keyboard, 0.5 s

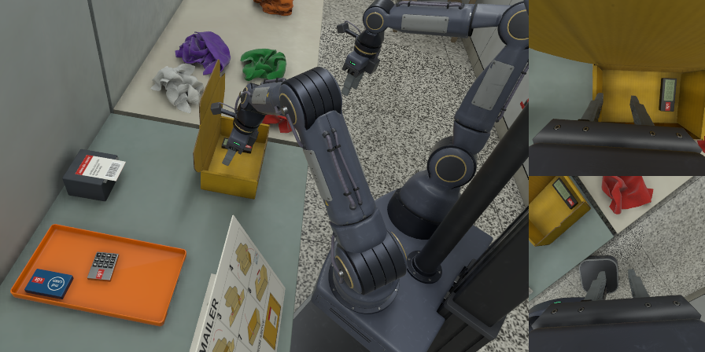R 326 671 994, -5 100 4, 63 0 78, 40. L -6 838 850, -28 96 6, 20 -1 98, 49. Base. Camera 958, 8 73 68, 99 -11 0

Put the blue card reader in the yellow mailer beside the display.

L> a27 s116 i1 e2 j3
